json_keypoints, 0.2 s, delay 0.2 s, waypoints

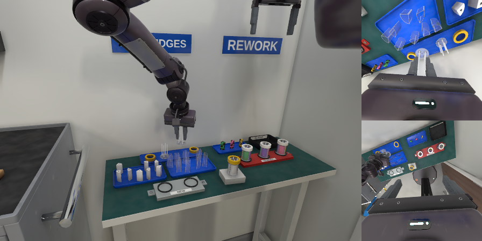R 443 30 496, 0 0 -100, 0 -100 0, 110. L 503 304 109, 33 -9 -94, 29 96 1, 18. Base. Camera -216 367 439, 94 -8 -34, -8 -100 2
{"right": {"points": [443.3, 30.3, 615.9, 443.1, 95.0, 495.7, 443.0, -35.0, 496.1]}, "left": {"points": [463.1, 315.0, 221.8, 508.2, 321.9, 109.2, 497.1, 285.5, 109.0]}, "base": [0.0, 0.0, 0.000]}

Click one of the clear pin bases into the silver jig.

{"right": {"points": [442.8, 30.2, 616.2, 442.8, 95.1, 496.1, 442.7, -34.9, 496.2]}, "left": {"points": [371.0, 291.1, 223.2, 412.4, 307.8, 110.6, 412.1, 275.2, 110.4]}, "base": [0.3, -0.1, -0.001]}
